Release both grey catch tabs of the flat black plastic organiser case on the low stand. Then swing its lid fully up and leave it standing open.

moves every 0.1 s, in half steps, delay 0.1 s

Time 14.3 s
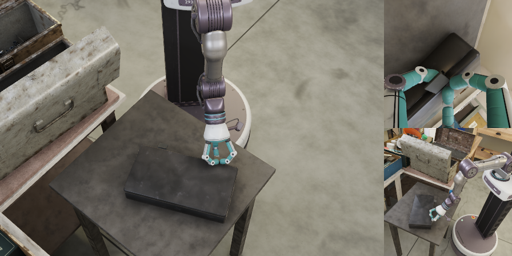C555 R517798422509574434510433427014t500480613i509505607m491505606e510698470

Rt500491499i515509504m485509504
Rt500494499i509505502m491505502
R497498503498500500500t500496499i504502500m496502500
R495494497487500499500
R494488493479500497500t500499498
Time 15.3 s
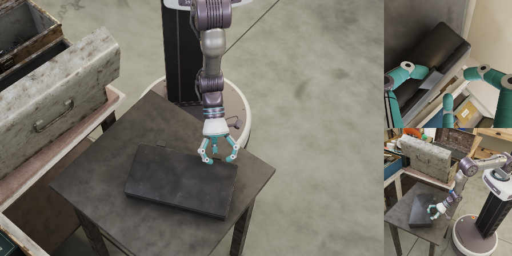C555 R516789420510564424509423436047t500467611i525514611m475514611e509696470

R488420474500502500500t500505499
R485422464500504500500
R484424459498504499500t500502500
R482430451498504499500
R480436443498506500500t500501501
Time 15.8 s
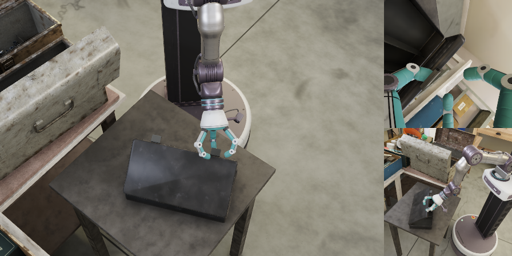C555 R514769411508563423507422437044t500472610i525514611m475514611e507679472

R477442438
R476448434498506500500
R475458430498506499500
R475466428498506499500t500501500
R476474432498504500500t500501499
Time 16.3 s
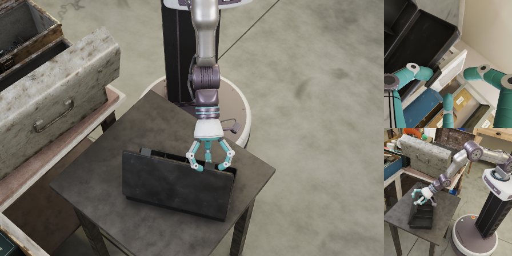C555 R508757393504562422504422438044t500472611i525514611m475514611e504674473

R477482440498504500500t500501499
R481490453t500501499
R485494464
R488498476500502500500
R492500483
